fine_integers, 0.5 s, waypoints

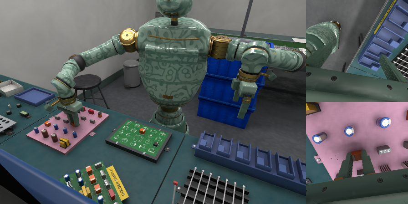R 486 -395 17, 0 0 -100, -23 -97 0, 21. L 405 311 171, -1 0 -100, 100 1 -1, 110. Base. Camera 1070 102 574, -82 -17 -54, -21 98 2
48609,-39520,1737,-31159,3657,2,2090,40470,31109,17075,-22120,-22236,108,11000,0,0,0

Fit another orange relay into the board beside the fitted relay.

48456,-37516,6160,-31165,3670,-20,1490,40454,31105,17084,-22123,-22237,106,11000,-9,-7,-1
